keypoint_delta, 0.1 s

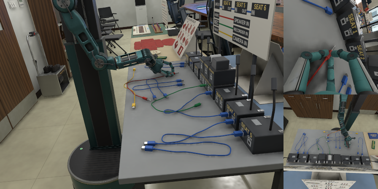R 143 490 1333, 82 54 21, 47 -42 -77, 10, tips 0 -15 151, 9 5 149, -13 7 151. Base. Camera 508, -4 43 90, 99 10 0

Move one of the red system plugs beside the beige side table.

R500497501503496496494504512t500509496i494497497m510494494 B500500500
